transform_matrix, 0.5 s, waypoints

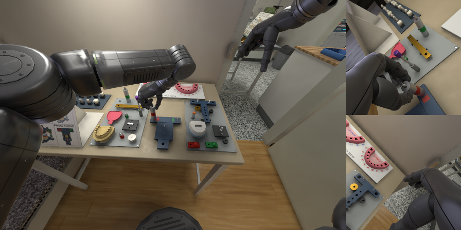R 506 -359 1106, 0 0 -100, 100 0 0, 96, tips 15 -12 123, 21 106 124, 4 106 125, -13 107 122, -28 104 102. L 540 -19 921, 0 0 -100, -36 -93 0, 17, tips 15 -30 125, 24 -62 126, 7 -62 125, -10 -40 65, -21 -39 60. Base. Camera 171 -21 1249, 67 -16 -72, -20 -98 3
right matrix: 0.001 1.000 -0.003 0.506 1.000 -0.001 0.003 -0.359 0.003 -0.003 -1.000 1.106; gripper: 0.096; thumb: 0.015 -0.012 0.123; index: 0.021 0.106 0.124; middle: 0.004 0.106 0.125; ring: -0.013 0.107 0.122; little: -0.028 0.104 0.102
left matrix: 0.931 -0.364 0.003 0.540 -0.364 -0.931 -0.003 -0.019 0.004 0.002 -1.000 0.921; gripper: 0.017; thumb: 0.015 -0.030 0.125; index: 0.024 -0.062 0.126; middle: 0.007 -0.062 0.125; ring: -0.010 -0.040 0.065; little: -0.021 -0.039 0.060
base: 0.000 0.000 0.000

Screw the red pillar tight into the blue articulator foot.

right matrix: 0.001 1.000 -0.002 0.506 1.000 -0.001 0.002 -0.357 0.002 -0.002 -1.000 1.107
left matrix: 0.535 -0.845 0.000 0.539 -0.845 -0.535 -0.001 -0.018 0.001 0.000 -1.000 0.920; gripper: 0.000; thumb: 0.016 -0.042 0.122; index: 0.022 -0.054 0.124; middle: 0.006 -0.058 0.124; ring: -0.010 -0.040 0.063; little: -0.021 -0.039 0.057
